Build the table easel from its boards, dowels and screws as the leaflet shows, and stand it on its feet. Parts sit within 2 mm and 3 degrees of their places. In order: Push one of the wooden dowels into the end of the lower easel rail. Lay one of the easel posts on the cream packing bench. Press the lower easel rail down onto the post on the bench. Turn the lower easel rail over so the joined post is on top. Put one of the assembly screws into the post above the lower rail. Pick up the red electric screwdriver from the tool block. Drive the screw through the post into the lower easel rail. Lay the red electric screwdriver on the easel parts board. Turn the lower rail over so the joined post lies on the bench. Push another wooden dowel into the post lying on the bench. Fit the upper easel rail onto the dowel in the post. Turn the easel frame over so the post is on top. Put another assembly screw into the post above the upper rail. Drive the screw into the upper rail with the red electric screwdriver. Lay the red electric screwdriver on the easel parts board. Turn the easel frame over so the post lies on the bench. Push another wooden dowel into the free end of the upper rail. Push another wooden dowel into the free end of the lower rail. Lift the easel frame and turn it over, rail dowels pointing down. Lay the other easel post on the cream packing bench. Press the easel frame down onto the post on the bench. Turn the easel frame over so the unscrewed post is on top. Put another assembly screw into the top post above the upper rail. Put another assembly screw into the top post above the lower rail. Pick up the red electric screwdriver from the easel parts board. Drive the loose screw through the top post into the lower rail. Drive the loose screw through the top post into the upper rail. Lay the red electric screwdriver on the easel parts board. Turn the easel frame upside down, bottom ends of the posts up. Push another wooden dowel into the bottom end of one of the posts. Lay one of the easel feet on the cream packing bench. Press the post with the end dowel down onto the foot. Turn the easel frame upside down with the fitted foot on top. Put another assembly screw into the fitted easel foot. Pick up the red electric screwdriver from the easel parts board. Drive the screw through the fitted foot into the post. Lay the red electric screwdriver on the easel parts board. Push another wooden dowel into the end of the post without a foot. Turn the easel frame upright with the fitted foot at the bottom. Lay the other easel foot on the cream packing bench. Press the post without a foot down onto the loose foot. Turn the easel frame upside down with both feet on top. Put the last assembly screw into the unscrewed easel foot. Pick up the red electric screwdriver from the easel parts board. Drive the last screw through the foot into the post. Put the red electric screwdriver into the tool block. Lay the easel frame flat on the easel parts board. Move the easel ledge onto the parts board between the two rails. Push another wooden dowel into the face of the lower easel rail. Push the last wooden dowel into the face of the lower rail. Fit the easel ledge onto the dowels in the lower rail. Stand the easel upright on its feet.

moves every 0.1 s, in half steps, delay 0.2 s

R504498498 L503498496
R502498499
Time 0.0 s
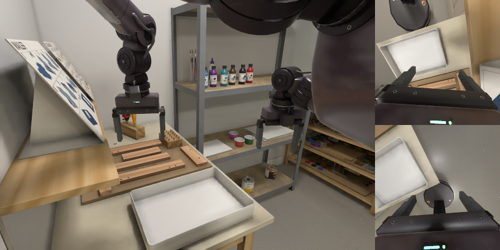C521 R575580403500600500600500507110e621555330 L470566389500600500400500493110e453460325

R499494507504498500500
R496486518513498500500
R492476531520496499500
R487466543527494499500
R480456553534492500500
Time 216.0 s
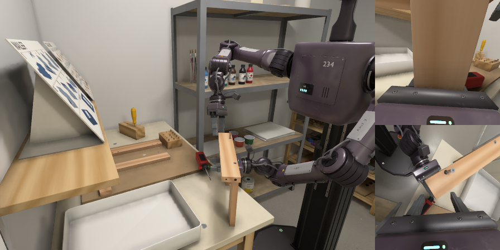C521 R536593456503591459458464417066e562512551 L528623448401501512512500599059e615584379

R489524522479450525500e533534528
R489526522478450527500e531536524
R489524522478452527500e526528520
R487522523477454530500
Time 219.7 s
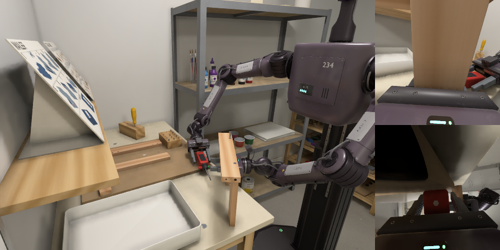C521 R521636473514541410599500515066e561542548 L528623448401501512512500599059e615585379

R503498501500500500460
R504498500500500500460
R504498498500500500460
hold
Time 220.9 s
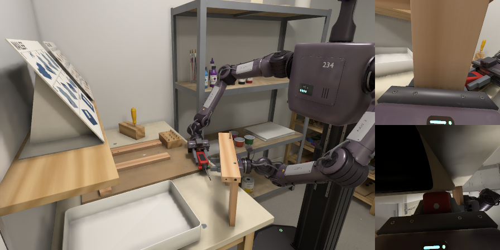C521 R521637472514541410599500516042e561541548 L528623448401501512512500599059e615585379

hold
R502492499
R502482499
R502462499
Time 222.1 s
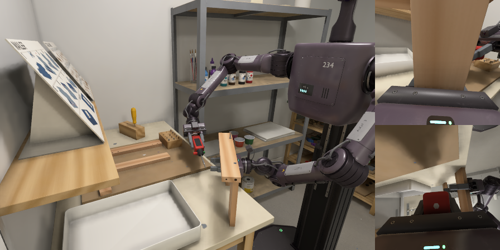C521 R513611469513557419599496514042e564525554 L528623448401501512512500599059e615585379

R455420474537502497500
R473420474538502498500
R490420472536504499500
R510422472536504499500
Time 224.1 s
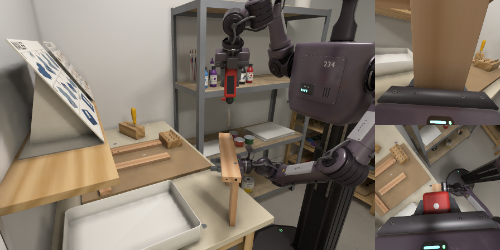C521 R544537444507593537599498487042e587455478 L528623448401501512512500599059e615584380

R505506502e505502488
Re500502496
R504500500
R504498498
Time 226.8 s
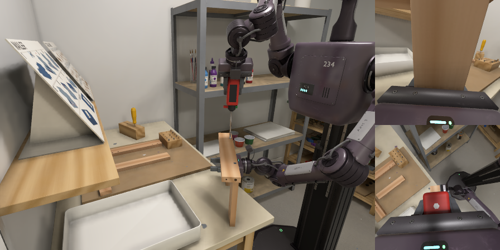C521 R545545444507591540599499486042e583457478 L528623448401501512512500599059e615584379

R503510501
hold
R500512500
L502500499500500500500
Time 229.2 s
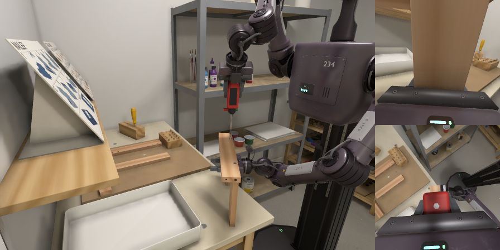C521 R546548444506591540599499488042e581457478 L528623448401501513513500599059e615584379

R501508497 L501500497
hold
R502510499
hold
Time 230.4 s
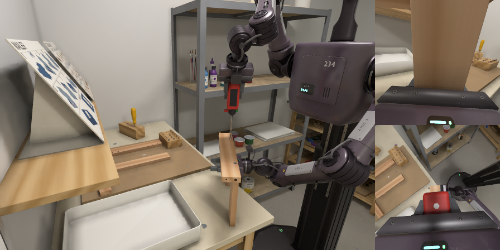C521 R546549444506591541599499488042e580458478 L528623448401501513513500599059e615584379

R502512499
R502512499
R502512499
R501512502
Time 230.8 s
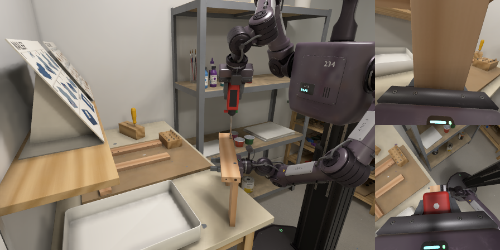C521 R546549444506591541599499489042e580458478 L528623448401501513513500599059e615584378

R501512502
R502512499
R502512499
R502514499
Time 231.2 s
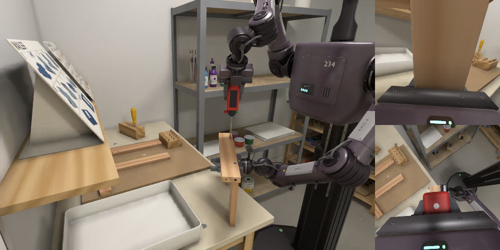C521 R546550444506591540599499489042e580458478 L528623448401501514514500599059e615584378

hold
R501514502
hold
R501514502
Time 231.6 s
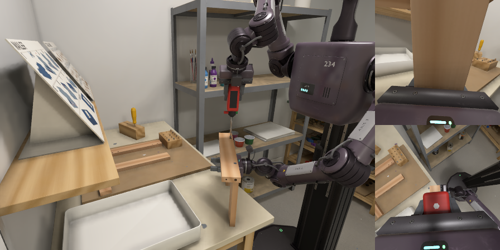C521 R546550444505591541599499489042e579458478 L528623448401501514514500599059e615584378

hold
R502514499
hold
R500514500
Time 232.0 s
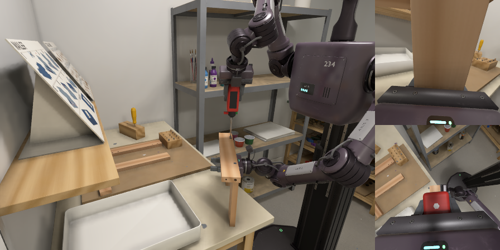C521 R546551444505591540599499490042e579458478 L528623448401501514514500599059e615584378

R501514502
hold
hold
hold
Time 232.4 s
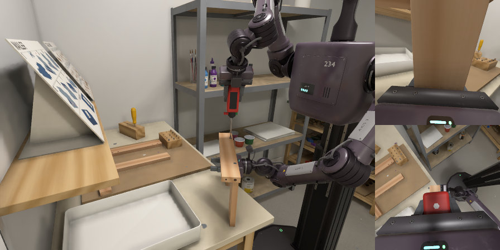C521 R546551444505591541599499490042e579459479 L528623448401501514514500599059e615584378

R502512499
hold
hold
hold
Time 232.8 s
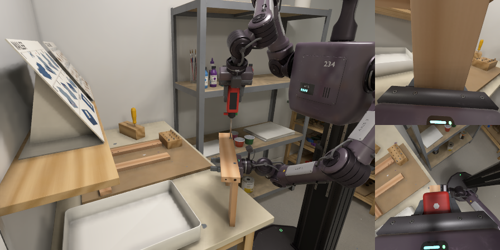C521 R546552444505591541599499490042e578459478 L528623448401501514514500599059e615584378

hold
hold
hold
R503506501
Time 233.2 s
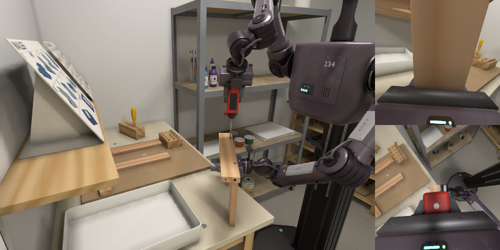C521 R546552444505591541600499490042e578459479 L528623448401501515515500599059e615584378

R503506501
hold
R502506499
hold
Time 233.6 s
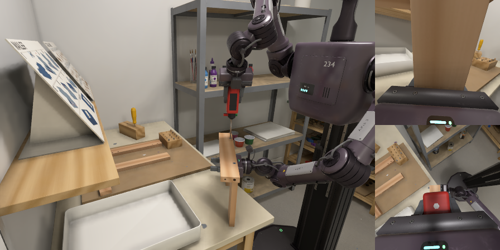C521 R546553444505591540600499491042e578459479 L528623448401501515515500599059e615584378

R502508499
hold
hold
hold
R503510501
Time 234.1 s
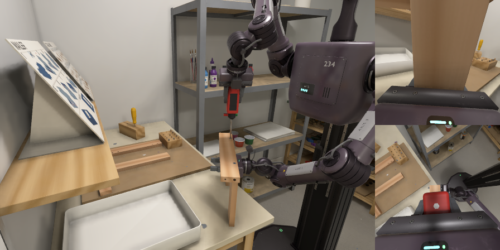C521 R546553444505591541600499491042e578459479 L528623448401501515515500599059e615584378

hold
hold
R500512500
hold
hold
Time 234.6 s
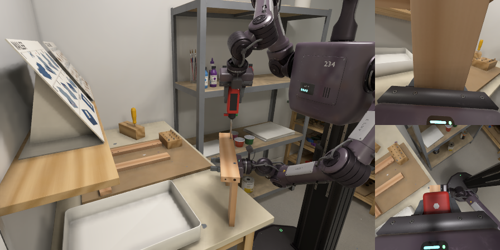C521 R546553444505591541600499491042e578459479 L528623448401501514514500599059e615584378

R503514501
hold
hold
hold
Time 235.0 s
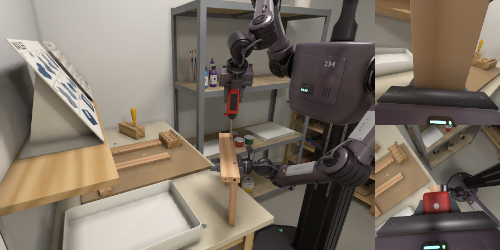C521 R546553444505591541600499491042e578459478 L528623448401501514514500599059e615584378

R501516502
hold
hold
R501518502
hold
hold
R501520502
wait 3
R499522503
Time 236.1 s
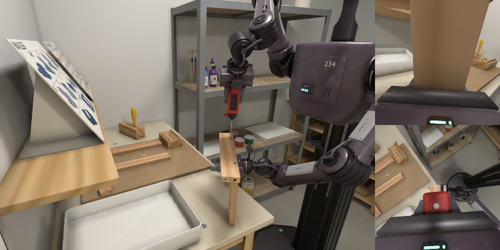C521 R546553444505591541600499491042e578459478 L528623448401501514514500599059e615584378

hold
hold
R501524502
hold
hold
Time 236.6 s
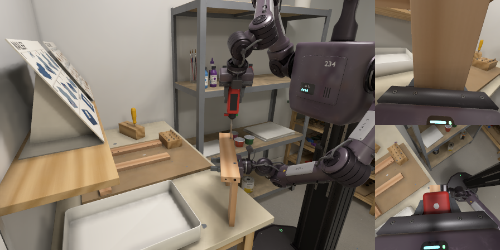C521 R546553444505591541600499491042e578459478 L528623448401501514514500599059e615584378

R499526503
hold
hold
hold
R500528504
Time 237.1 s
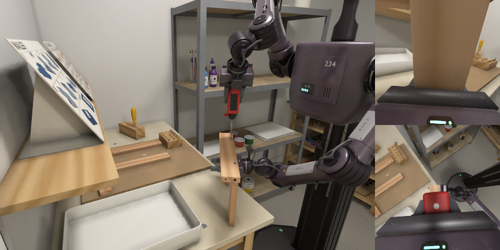C521 R546553443505591541600499491042e578459477 L528623448401501514514500599059e615584378

hold
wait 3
R499530503
R499532503
hold
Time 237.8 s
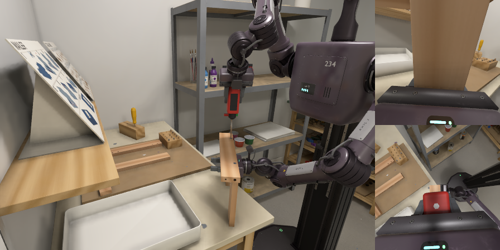C521 R546553443505591541600499491042e578459478 L528623448401501514514500599059e615584378

hold
hold
hold
hold
hold
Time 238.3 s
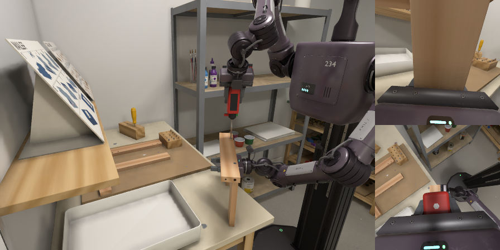C521 R546553443505591541600499490042e578459477 L528623448401501514514500599059e615584378

hold
R500526504
R500516504
R500496504
R500474504
R502446504
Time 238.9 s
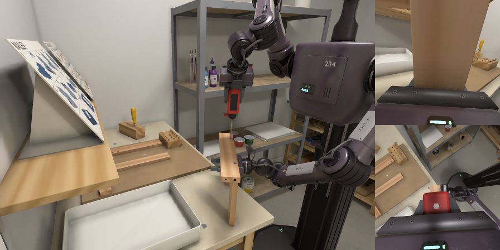C521 R546553443505591541600499491042e578459478 L528623448401502514514500599059e615584378

R500424504498508501500
R489438510493500499500
R470460520486498498500
R444484532474496498500
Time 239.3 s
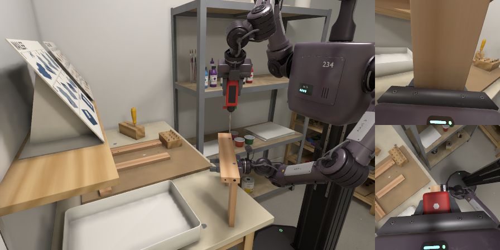C521 R544542444506592538599499487042e585455481 L528623447401500512512500599059e615584379

R432504538467494497500
R435524539461494495500e431534610
R442540532460494496500e421558621
R455556526461494498500e425576619
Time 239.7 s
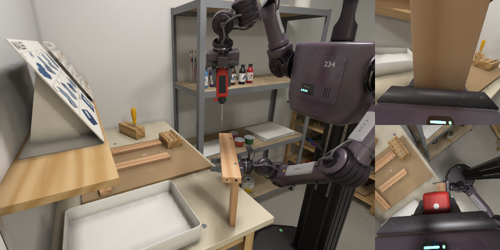C521 R532540451508598518599493491042e575458500 L528623447401502512512500599059e615584378

R465568519462494500500e434588611
R473582509461494498500e444606604
R480592504461494498500e455620596
R481596503462494500500e469626586
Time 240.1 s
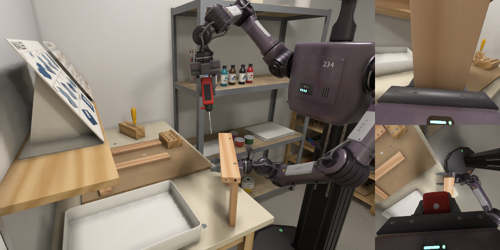C521 R521554456511599488599489498042e561477526 L528623447401502512512500599059e615584378

R482594505460496501500e485622575
R482594505460496501500e500604561
R482592505460496501500e507594548
R481592503458496502500e511582537
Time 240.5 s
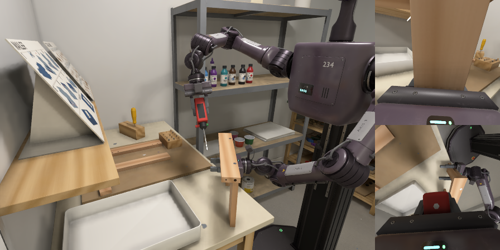C521 R516575457513591460599488505042e557503543 L528623447401502512512500599059e615584378

R480592504459496503500
R480592506459496503500
R480590506459496503500
R480590506459496503500
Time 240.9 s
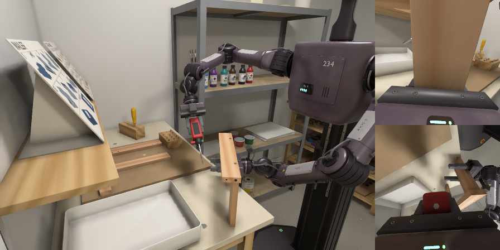C521 R511596459514575435599491511042e559518549 L528623447401502512512500599059e615584378

R482588505459494503500
R485582506463496503500
R488574504470496502500
R496560500477496503500
